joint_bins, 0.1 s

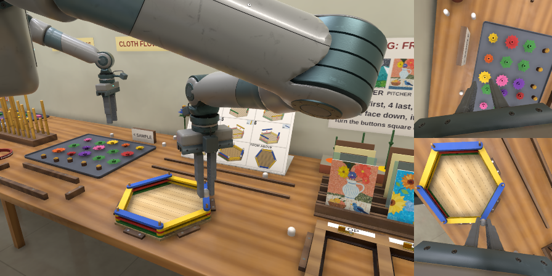R joints 64 44 -96 124 60 -81 10, 434 -187 81, -1 0 -100, 96 -28 0, 17. L joints 81 79 -108 106 80 -65 -16, 461 533 121, -1 0 -100, -72 -69 0, 36. Torso joints 805. Base. Camera 50 -682 440, 59 74 -32, 78 -62 -1

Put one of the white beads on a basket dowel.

129 127 126 127 128 129 129 0 128 128 128 128 128 129 128 71 129 128 128 128
